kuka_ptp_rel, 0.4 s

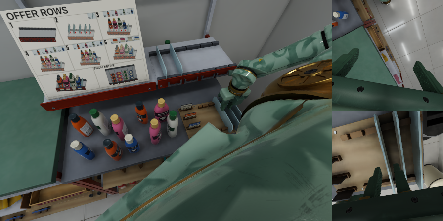R joints 45 99 -94 112 -120 47 36, 205 -517 889, 0 -1 -100, -44 -90 0, 24. L joints 168 67 -131 108 -113 142 -173, 324 379 1350, 1 1 -100, -43 90 0, 110. Torso joints 430. Base. Head -41 56. Camera 91 -46 1455, 42 -36 -83, -66 -75 0

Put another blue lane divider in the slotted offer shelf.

R: PTP_REL {A1 -1.29, A2 -3.27, A3 -1.61, A4 -3.10, A5 -1.05, A6 -3.12, A7 2.56}
L: PTP_REL {A1 -0.05, A2 -0.04, A3 0.04, A4 -0.02, A5 0.04, A6 -0.03, A7 0.04}
